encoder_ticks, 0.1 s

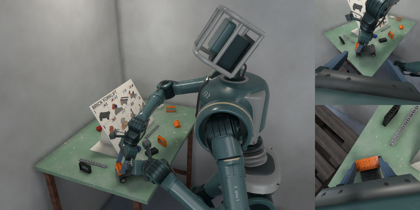R joints 77 5 -98 86 -121 63 51, 478 108 58, 33 27 -90, 62 -78 0, 63. L joints -22 34 24 142 -98 71 -48, 336 206 172, 51 -70 -49, -85 -48 -20, 110. Torso joints 318. Base. Camera 40 964 802, 26 -87 -43, -96 -28 -3
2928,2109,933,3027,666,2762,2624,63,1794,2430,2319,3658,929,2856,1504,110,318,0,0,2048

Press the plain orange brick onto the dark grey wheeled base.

2925,2108,931,3025,663,2760,2624,53,1794,2431,2319,3658,929,2856,1504,110,318,0,0,2048
